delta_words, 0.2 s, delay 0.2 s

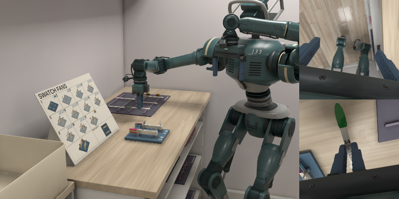R -47 522 1770, 0 100 0, 29 0 96, 11. L 312 292 1433, 0 100 0, -72 0 70, 110. Base. Camera 1399, 0 26 96, 100 0 0

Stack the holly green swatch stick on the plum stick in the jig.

R right 30 up 4 near 97 tipaway 0 close 11 L right 0 B500500500
